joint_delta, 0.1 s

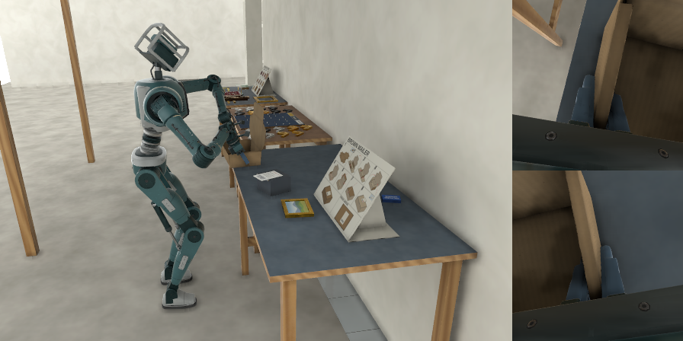R joints 37 34 -61 118 24 -89 61, 447 -117 849, 49 3 -87, 7 -100 0, 9. L joints 95 31 -125 115 54 -61 -78, 439 129 846, 37 2 -93, 6 -100 0, 9. Torso joints 411. Base. Camera 172 -2210 1567, 14 93 -34, 99 -16 -2

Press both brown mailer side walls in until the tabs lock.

R519480510455510504490491 L500486504439523539435492 B500500500
